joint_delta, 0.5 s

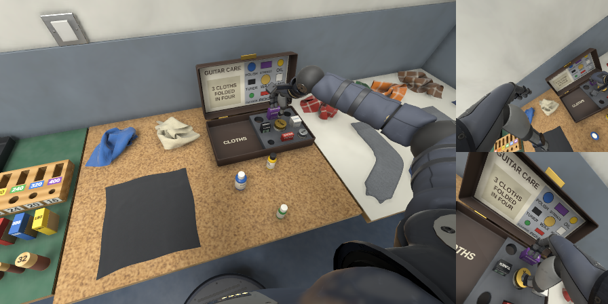R joints 57 59 -61 87 52 -57 36, 630 -384 122, 2 0 -100, 100 -9 2, 40, tips 15 20 124, 24 74 125, 7 75 125, -10 40 66, -21 39 60. L joints 129 -2 -79 67 -93 101 -112, 500 -96 558, 0 0 -100, -100 0 0, 96, tips 15 12 123, 21 -106 124, 4 -106 125, -13 -107 122, -28 -104 102. Torso joints 740. Base. Head -18 52. Camera 122 -24 624, 59 -19 -79, -31 -95 0

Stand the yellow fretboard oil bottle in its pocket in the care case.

R445600476757412440707504t500497500i500502500m500501500r500500500l500500500 L499501500502499499501500 T501 E501500
